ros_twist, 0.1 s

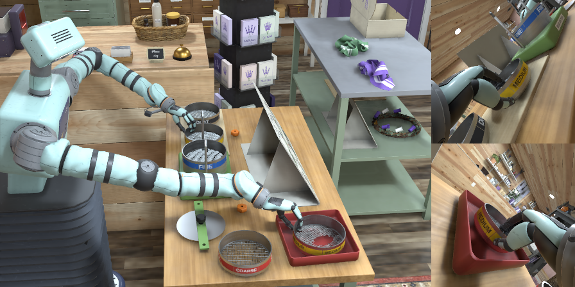R 805 -290 820, 43 -24 -87, 75 -44 50, 8, tips 12 28 104, 18 49 105, 3 49 105. L 506 321 820, 39 -31 -87, -68 54 -50, 22, tips 13 -22 104, 18 -57 105, 3 -56 105. Base. Camera 487 -1530 1847, 6 86 -51, 100 -7 -1

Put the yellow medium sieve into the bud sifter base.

right_twist: {linear: {x: 0.001, y: 0.001, z: 0.141}, angular: {x: 0.00, y: 0.00, z: 0.00}}
right_gripper: {position: 0.017}
right_thumb: {thumb_x: 0.000, thumb_y: 0.000, thumb_z: 0.000}
right_index: {index_x: 0.000, index_y: 0.000, index_z: 0.000}
right_middle: {middle_x: 0.000, middle_y: 0.000, middle_z: 0.000}
left_twist: {linear: {x: 0.000, y: 0.000, z: 0.000}, angular: {x: 0.00, y: 0.00, z: 0.00}}
left_gripper: {position: 0.013}
left_thumb: {thumb_x: 0.000, thumb_y: -0.020, thumb_z: 0.000}
left_index: {index_x: 0.000, index_y: 0.020, index_z: 0.000}
left_middle: {middle_x: 0.000, middle_y: 0.020, middle_z: 0.000}
cmd_vel: {linear: {x: 0.000, y: 0.000}, angular: {z: 0.00}}
